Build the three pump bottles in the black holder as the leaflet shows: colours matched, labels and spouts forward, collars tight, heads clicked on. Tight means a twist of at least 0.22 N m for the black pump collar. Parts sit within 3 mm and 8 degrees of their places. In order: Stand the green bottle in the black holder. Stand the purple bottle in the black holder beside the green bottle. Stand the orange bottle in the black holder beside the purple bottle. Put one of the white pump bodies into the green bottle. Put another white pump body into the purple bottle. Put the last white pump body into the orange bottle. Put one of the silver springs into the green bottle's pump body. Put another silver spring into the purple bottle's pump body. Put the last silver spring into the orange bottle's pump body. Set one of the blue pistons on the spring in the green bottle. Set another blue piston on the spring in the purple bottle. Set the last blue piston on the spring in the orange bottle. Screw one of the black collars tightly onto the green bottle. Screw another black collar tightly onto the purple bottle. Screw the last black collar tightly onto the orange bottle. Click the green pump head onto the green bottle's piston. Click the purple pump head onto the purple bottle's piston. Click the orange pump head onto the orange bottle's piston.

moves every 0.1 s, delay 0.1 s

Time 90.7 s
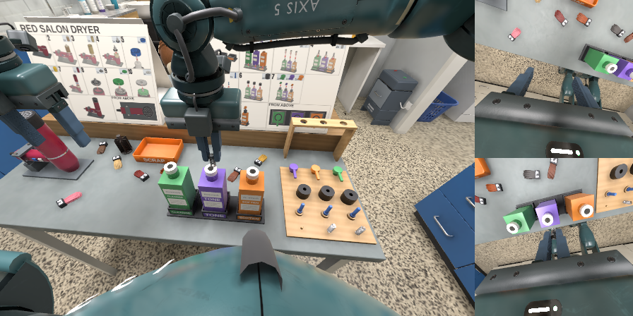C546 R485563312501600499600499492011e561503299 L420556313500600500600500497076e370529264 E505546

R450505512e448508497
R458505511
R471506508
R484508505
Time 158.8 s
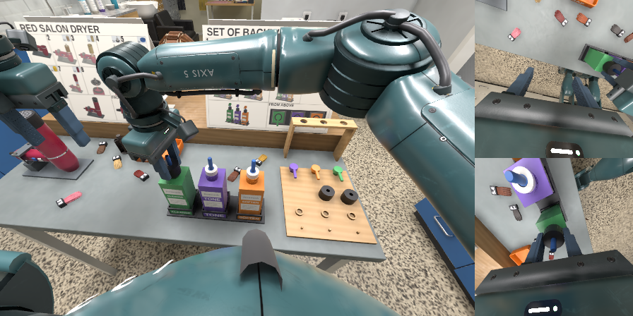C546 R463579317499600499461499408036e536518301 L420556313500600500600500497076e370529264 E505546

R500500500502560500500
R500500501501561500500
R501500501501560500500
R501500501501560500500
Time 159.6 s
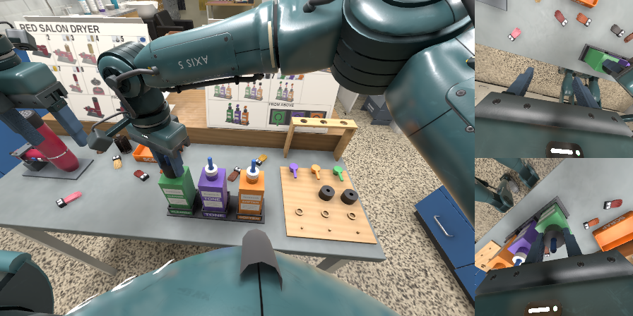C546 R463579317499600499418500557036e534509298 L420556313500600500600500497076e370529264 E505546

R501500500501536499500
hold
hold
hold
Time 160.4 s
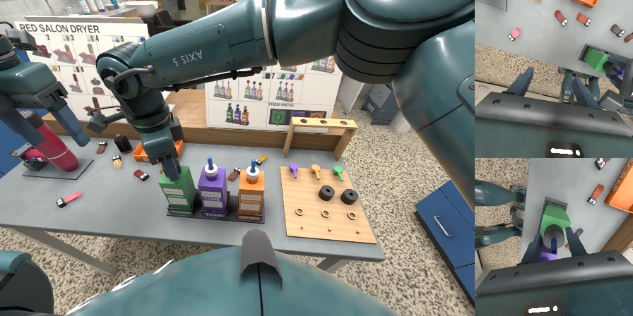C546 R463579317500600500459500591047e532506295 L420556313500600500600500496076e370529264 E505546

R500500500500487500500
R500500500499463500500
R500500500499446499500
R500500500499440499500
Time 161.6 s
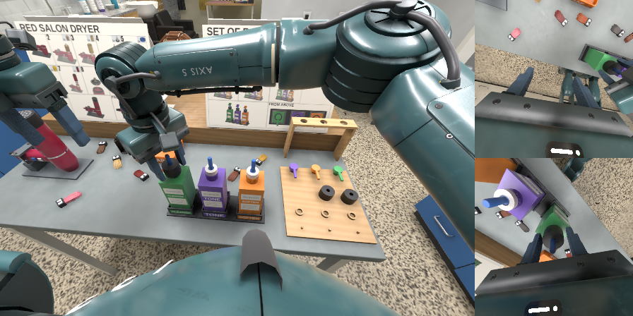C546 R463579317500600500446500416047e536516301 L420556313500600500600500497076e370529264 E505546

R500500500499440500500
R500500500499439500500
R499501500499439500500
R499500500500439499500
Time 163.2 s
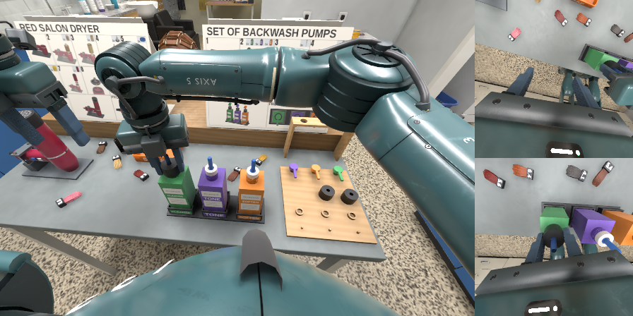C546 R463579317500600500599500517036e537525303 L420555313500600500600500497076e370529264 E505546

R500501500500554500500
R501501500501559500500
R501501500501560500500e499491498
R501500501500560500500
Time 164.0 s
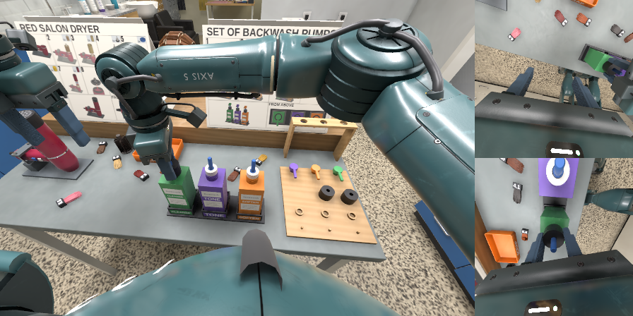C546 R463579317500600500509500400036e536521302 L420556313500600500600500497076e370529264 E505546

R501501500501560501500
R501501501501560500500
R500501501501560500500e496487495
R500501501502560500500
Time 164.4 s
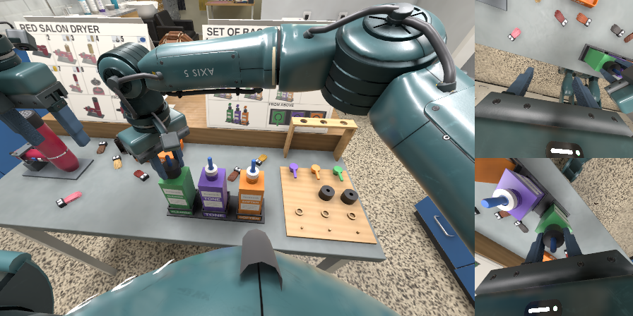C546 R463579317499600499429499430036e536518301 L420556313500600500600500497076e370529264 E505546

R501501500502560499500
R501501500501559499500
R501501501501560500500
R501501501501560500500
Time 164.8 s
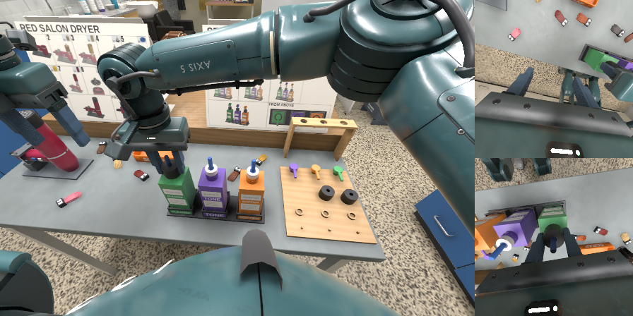C546 R463579317499600499401499510036e535512299 L420556313500600500600500497076e370529264 E505546

R501501500501556499500
R500501500501551499500
R500501500501542500500
R500500500500530500500
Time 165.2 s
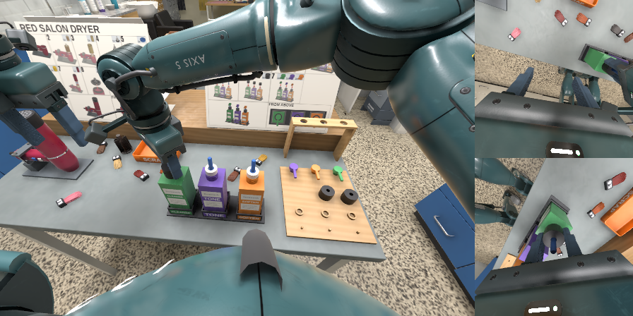C546 R463579317500600500438500578036e533508297 L420556313500600500600500497076e370529264 E505546

R500500501500521500500
R500500501501514500500
R500500500501509500500
hold
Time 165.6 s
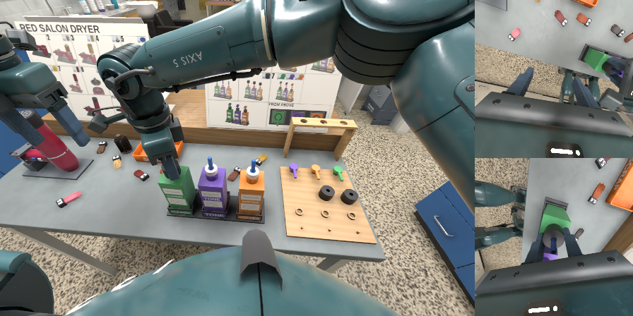C546 R463579317500600500462501592036e532506296 L420556313500600500600500497076e370529264 E505546

hold
R500500501501511500500
R500500501501520500500
R500500501501515500500
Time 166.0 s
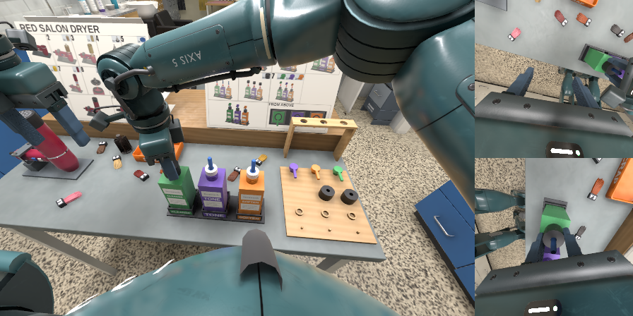C546 R463579317500600499472501596036e532506295 L420556313500600500600500497076e370529264 E505546

R500500501501507501500
hold
hold
R500500501501501500514
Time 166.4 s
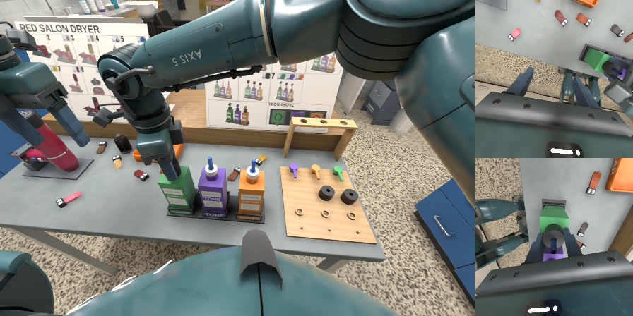C546 R463579317500600500481500598036e532505295 L420556313500600500600500497076e370529264 E505546

hold
hold
hold
R499498499
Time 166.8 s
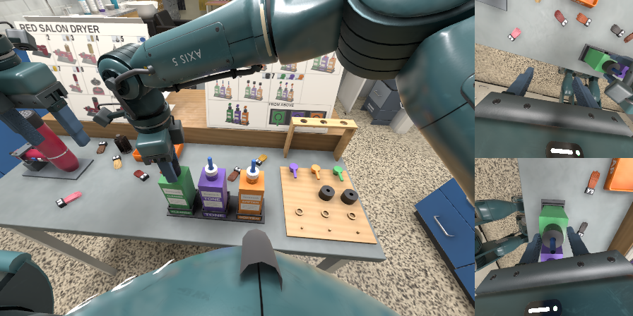C546 R463579317500600500482500598050e532505295 L420556313500600500600500497076e370529264 E505546

R499487499
R501473500
R506464501499496500500
R514463501499489500503
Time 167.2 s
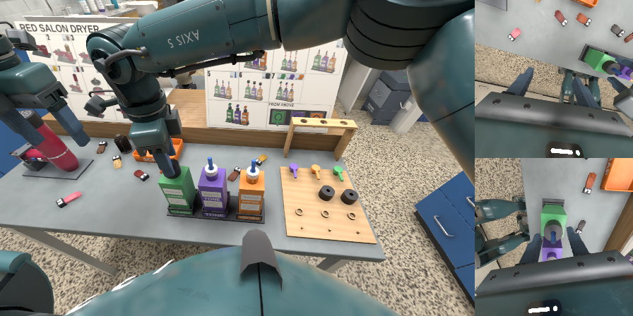C546 R464572317500600501481499598050e533502294 L420556313500600500600500497076e370529264 E505546

R530471502499476500500
R545479503500465499500
R552484503499459499500
R553485503499458499500
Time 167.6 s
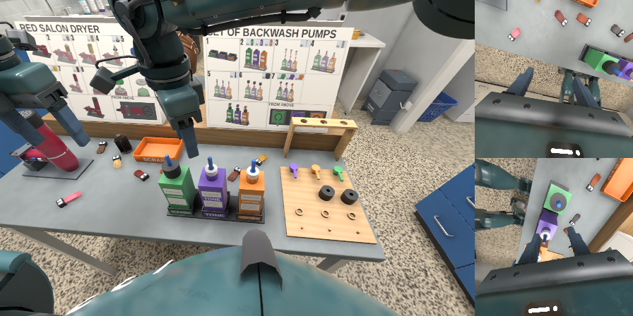C546 R478560318500600501444499583053e546497294 L420556313500600500600500497076e370529264 E505546

R553485503499458499500
R553486503499457499500
R554492503499455499500
R554499504499453499500
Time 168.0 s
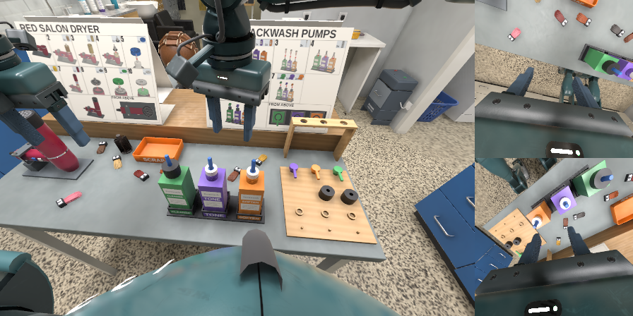C546 R501554319500600501406500534053e569497294 L420556313500600500600500497076e370529264 E505546

R552510504499453499500
R549521503499453499500
R544531502498454500500
R540537502499455500500e536528492
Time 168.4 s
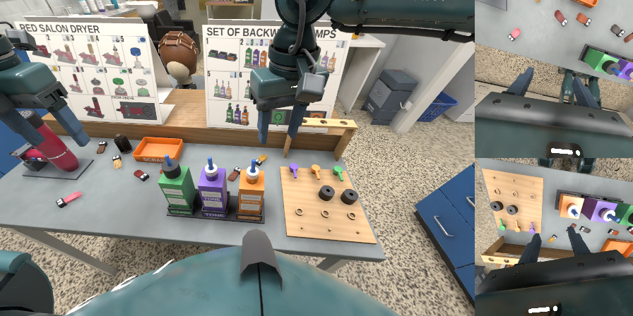C546 R523560321500600501406500466053e590506293 L420556313500600500600500497076e370529264 E505546

R538540503499457500500
R537540502500458499500
R537541502500457499500
R538540502499457500500
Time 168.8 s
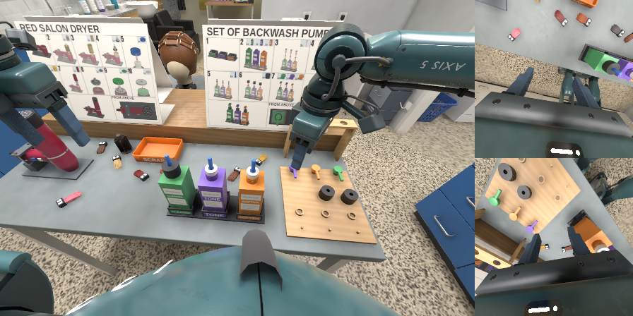C546 R539577322500600501444501417053e604519289 L420556313500600500600500497076e370529264 E505546

R538540502499458500500
R537540502500458500500e521519482
R535539502500459500500
R533536502500462500500
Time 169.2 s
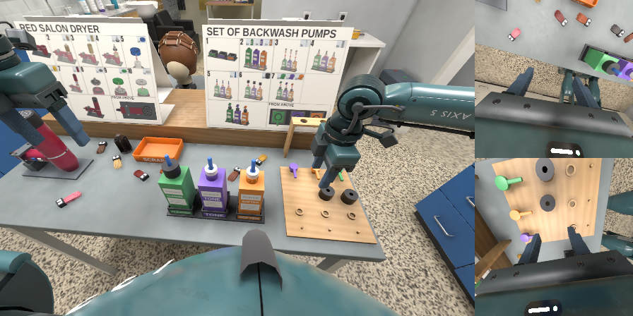C546 R555594323500600500504500400053e615529281 L420556313500600500600500497076e370529264 E505546

R527529502500470500500
R518519501500479500500
R508509501500489500500
hold
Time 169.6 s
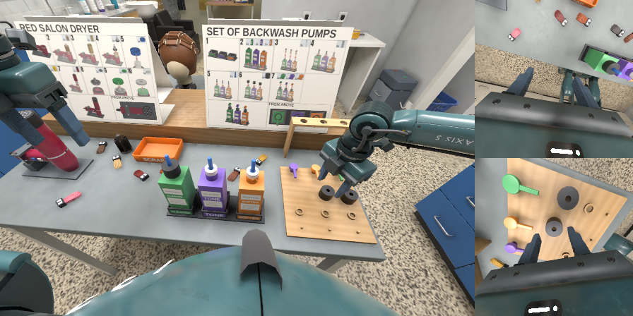C546 R565605323500600500542500409053e621535275 L420556313500600500600500497076e370529264 E505546

R500500500
hold
R500501500
R501508500
R501516500
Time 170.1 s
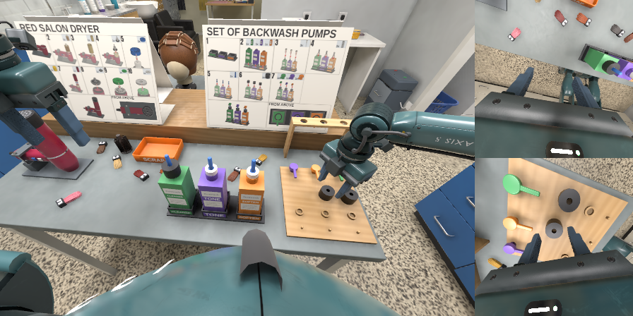C546 R566606324500600501542501409053e621536275 L420556313500600500600500497076e370529264 E505546

R501519500
R501518500
R500512500
R500507499500500500467
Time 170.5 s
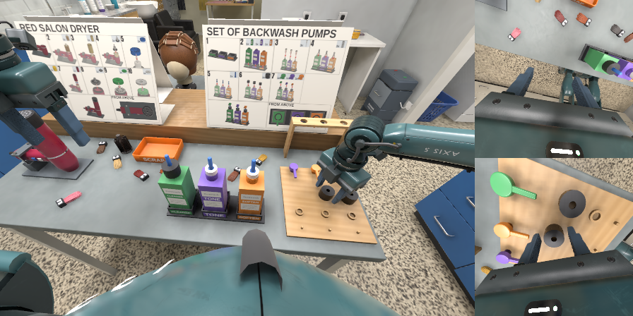C546 R566613323500600500542500409053e620539276 L420556313500600500600500497076e370529264 E505546

hold
hold
hold
hold
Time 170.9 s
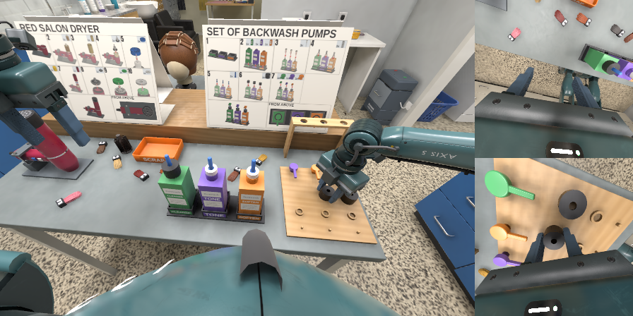C546 R566615323500600500542500409036e620539276 L420556313500600500600500496076e370529264 E505546

hold
R500498501
R499488501
R497477500500498500500
R488470498500491499500
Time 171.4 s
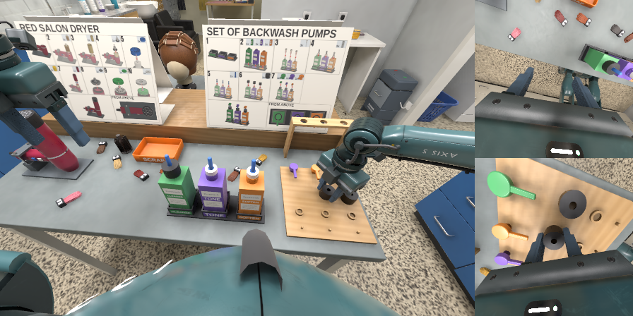C546 R566613324500600500542500409036e620539276 L420556313500600500600500497076e370529264 E505546

R478467497499483499500e492484510
R469465497499477500500e487481515
R464464497500473500500
R462463496500472500500
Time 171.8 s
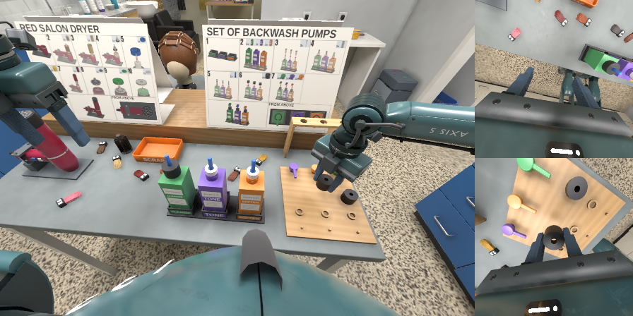C546 R558599322500600500561500421036e617532279 L420556313500600500600500497076e370529264 E505546

R462462496499472500500
R462462497499472500500
R462463497500471500500
R462464496500471500500
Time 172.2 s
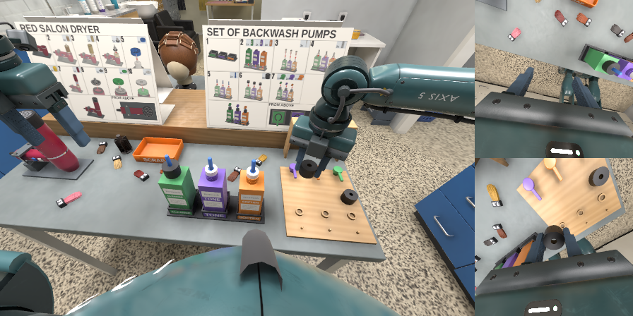C546 R541583321500600500588500453036e608525288 L420556313500600500600500497076e370529264 E505546

R462463496500472500500
R461463496499472500500e467479514
R460464496499471500500
R458468496500470500500
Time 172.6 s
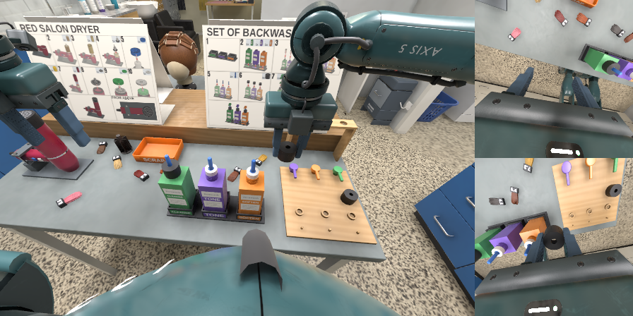C546 R525567319500600500600500494036e595517295 L420556313500600500600500497076e370529264 E505546

R455475496500469500500
R451487495500468500500
R449498494500468500500
R451508495500471500500
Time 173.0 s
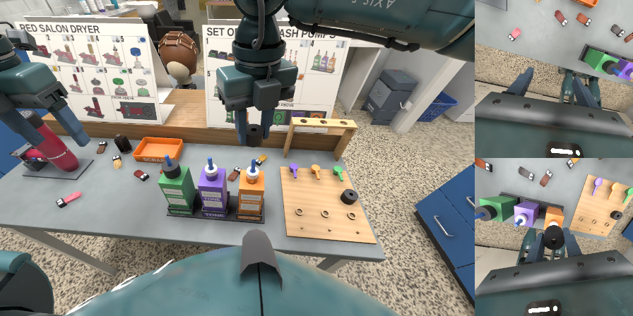C546 R506556317501600500592499540036e577512300 L420556313500600500600500497076e370529264 E505546

R457513496500475501500e462506507
R470514497500483501500e474506504
R484512498500491501500e486505502
R493511500500496500500
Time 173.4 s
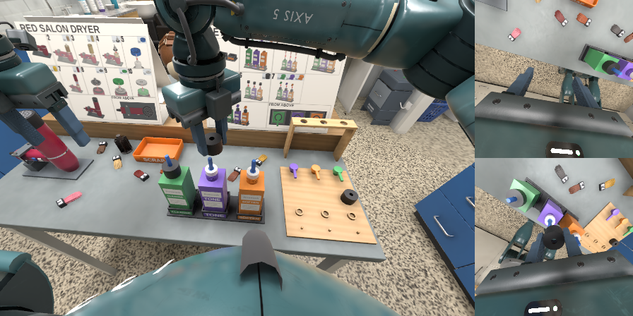C546 R488560315501600500572500570036e561515304 L420556313500600500600500497076e371529264 E505546

R497509500500498500500
R499505500
R500502500
hold
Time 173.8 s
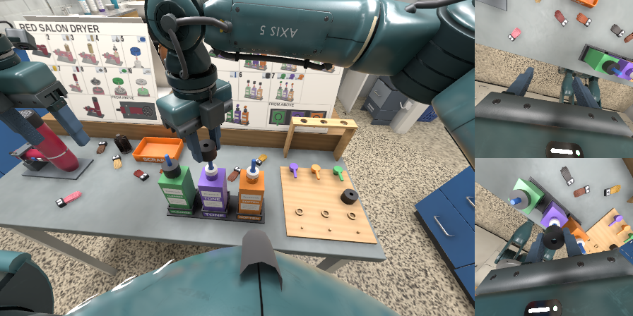C546 R486563315500600500569500573036e559516304 L420555313500600500600500497076e370529264 E505546

hold
R501504500
R502509500
R502514500
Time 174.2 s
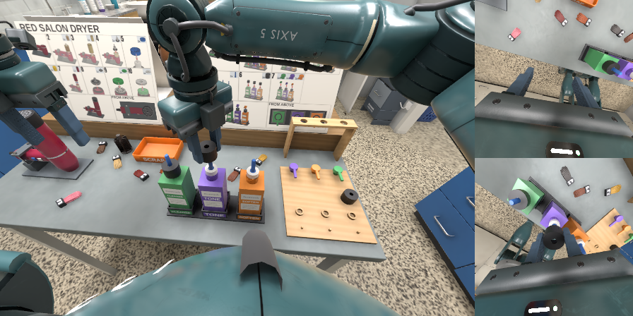C546 R486565315500600500569500573036e559517304 L420555313500600500600500497076e370529264 E505546

R501516501
R500515500
R500512500
R500509500
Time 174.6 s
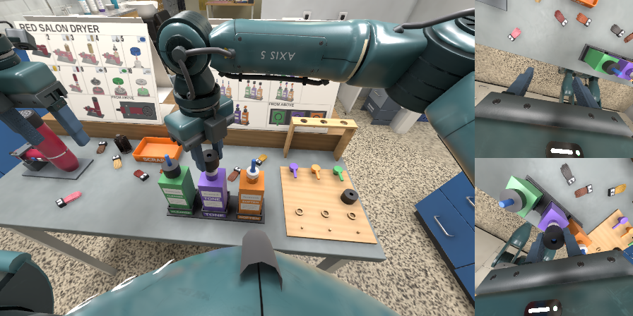C546 R486571315500600500569500573036e560520305 L420555313500600500600500497076e370529264 E505546

R500509500
R500509500
R499509499
R499508499
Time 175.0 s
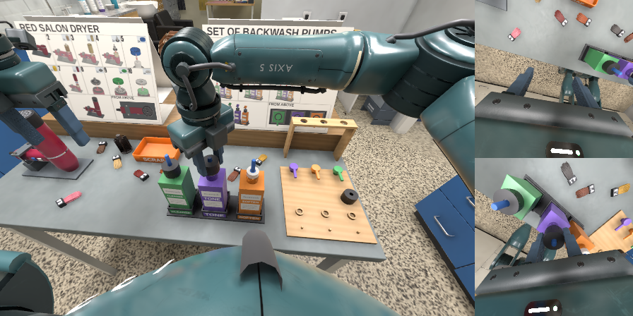C546 R486575315500600500569500572036e560522306 L420555313500600500600500497076e370529264 E505546

R500507500
hold
hold
hold
R500503501500513500500
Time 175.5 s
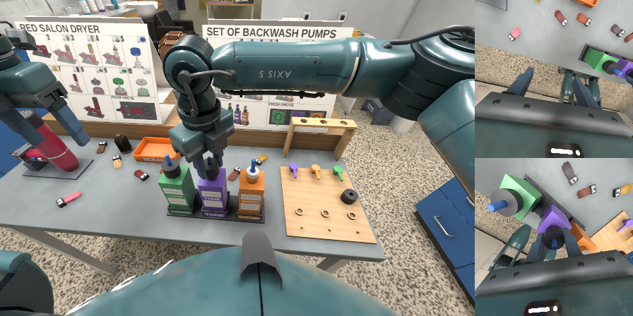C546 R486577315500600500569500573036e560523306 L420555313500600500600500497076e370529264 E505546

R500503501500529500500
R500502501501544500500
R501500501501554500500
R501500501501559500500e501488497
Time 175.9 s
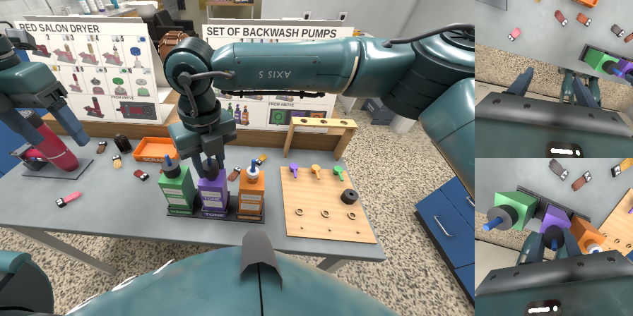C546 R486577315500600500591500542036e560522306 L420556313500600500600500497076e370529264 E505546

R501500501501560500500
R500500501501561500500
R500500500501561500500
R500500501502560500500
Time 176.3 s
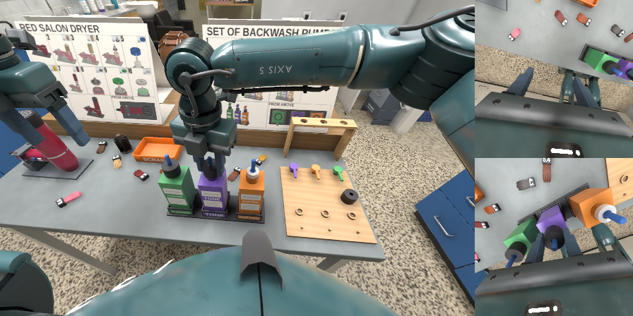C546 R486577315500600499590500457036e560518305 L420555313500600500600500497076e370529264 E505546

R500500501502560500500
R500500501502561500500e497487496
R500500501502561501500
R501500501502561501500
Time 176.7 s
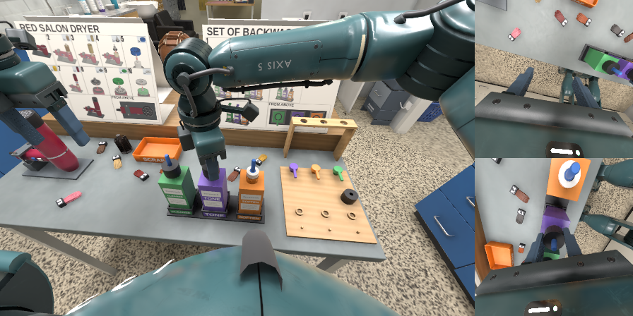C546 R486578315501600499523499403036e559514303 L420555313500600500600500497076e370529264 E505546

R501500502502560501500e498484494
R500500502502560500500
R500500502502560499500
R501500502503561499500
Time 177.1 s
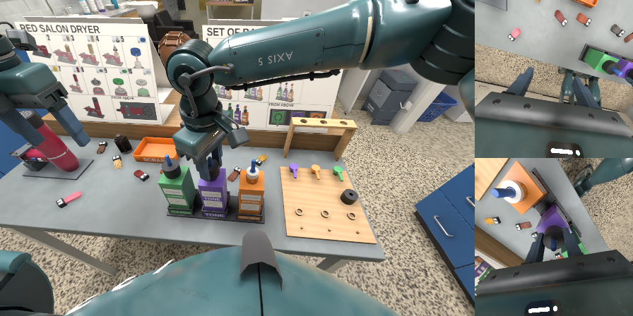C546 R486578315499600498439498421036e558508301 L420556313500600500600500496076e370529264 E505546

R502500502503561499500
R502500501502561499500e492481490
R501500501501560499500
R501500501501560499500
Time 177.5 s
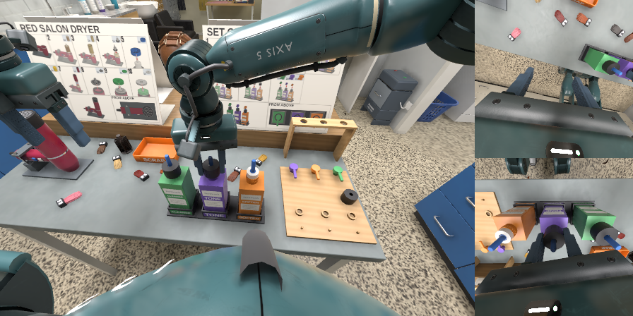C546 R486578315499600499400499498036e556502298 L420556313500600500600500497076e370529264 E505546

R501500501502560499500
R501500501502560500500
R501500501501557500500
R500500501501536500500
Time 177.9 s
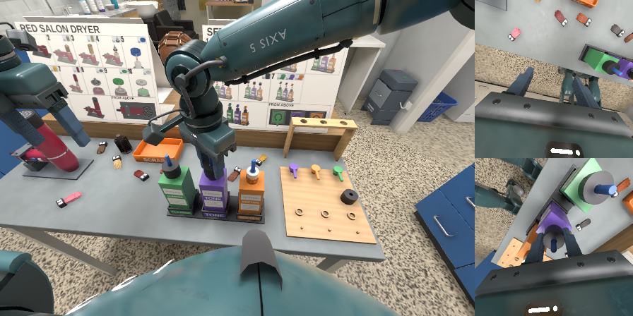C546 R486578315500600500436500577036e552495294 L420556313500600500600500497076e370529264 E505546

R500500501501513500500
hold
hold
R499500501502500500511
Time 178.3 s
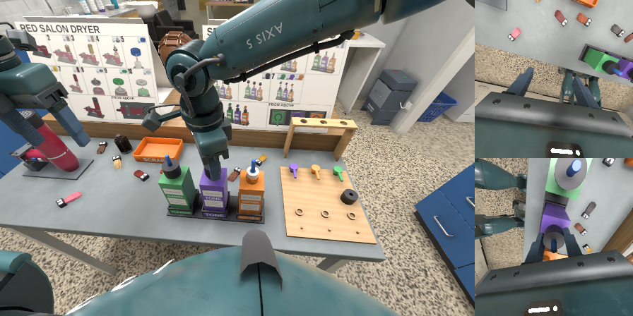C546 R486578315500600499463501593036e550493292 L420556313500600500600500497076e370529264 E505546

hold
R500500500
hold
R500500500500486500500
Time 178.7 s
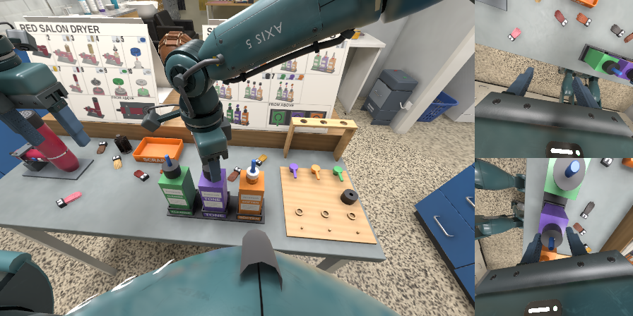C546 R486578316500600500463500593047e550492292 L420556313500600500600500497076e370529264 E505546

R499500500499462500500
R499500499499446500500
R500501499499441500500
R500501499499440499500
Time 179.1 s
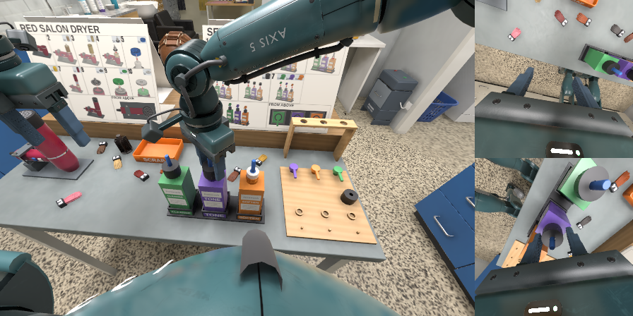C546 R486578316500600500425500566047e552496295 L420556313500600500600500497076e370529264 E505546

R500500500499439499500e506514508
R500500500499439499500
R500500500499440500500
R499500500499440500500
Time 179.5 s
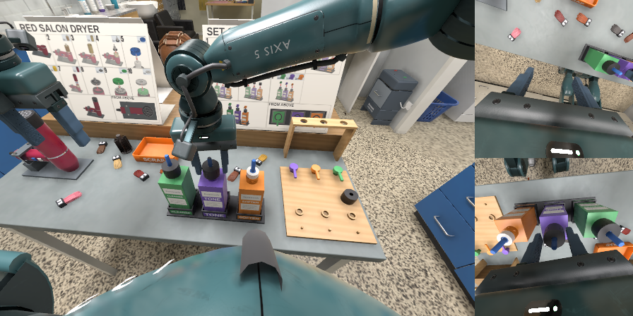C546 R486578315501600500401501483047e556503299 L420556313500600500600500497076e370529264 E505546

R500500500499439500500
R500500500499439500500
R500501500499440500500
R499501500500440500500e502510504
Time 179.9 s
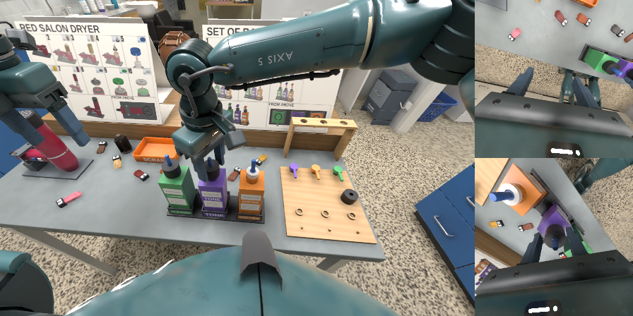C546 R486578316500600500451500413047e558510302 L420556313500600500600500497076e370529264 E505546

R499500499500439500500
R500499499499439499500
R500500500499440499500
R499500500499440500500
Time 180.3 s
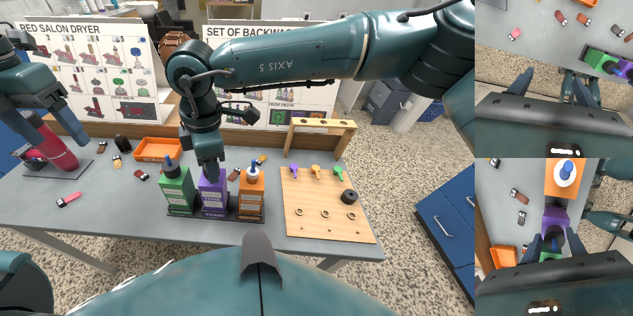C546 R486578316500600500538500407047e559515304 L420556313500600500600500496076e370529264 E505546

R500501500499440500500
R500501500499440499500
R500500500500439499500
R500500499500439500500e501505501
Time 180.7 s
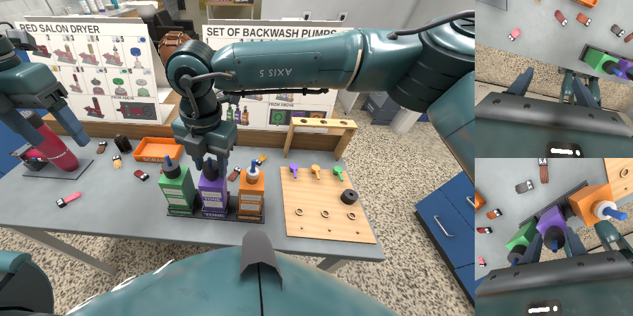C546 R486578316500600500595500470047e560520305 L420556313500600500600500496076e370529264 E505546

R500500499499439500500
R500500500499453499473
R499500500500477499500
R499500500500494500500
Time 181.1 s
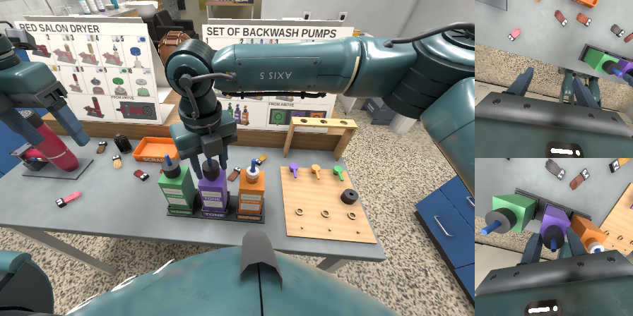C546 R486578315500600500586500550043e560522306 L420555313500600500600500497076e370529264 E505546

hold
R500500500500514500500
R500500500501537500500
R500500501501554500500
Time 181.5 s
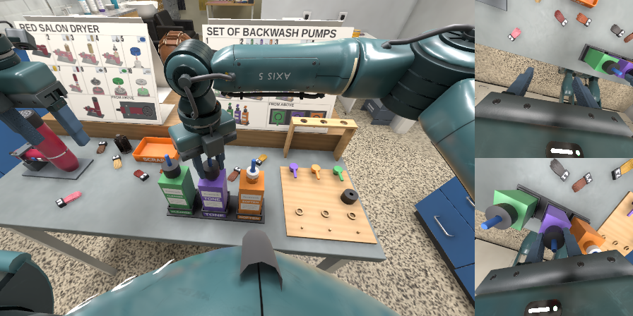C546 R486578315500600500587500549036e560522306 L420555313500600500600500497076e370529264 E505546

R500500501501560501500
R500500501501561501500e501488497
R500500501502560501500
R500500501502560500500
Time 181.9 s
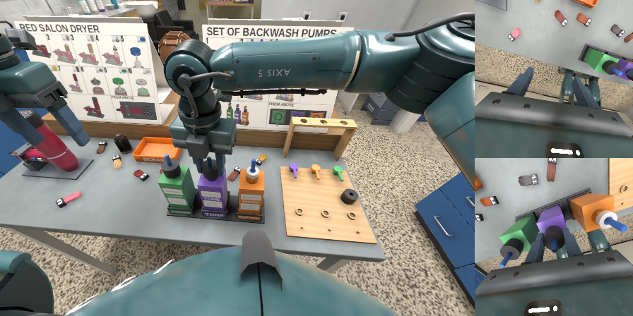C546 R486578315500600499595499467036e559519305 L420555313500600500600500497076e370529264 E505546

R500500501502561500500
R500500501502561501500
R501500501502560501500
R500500501502561500500e498485495
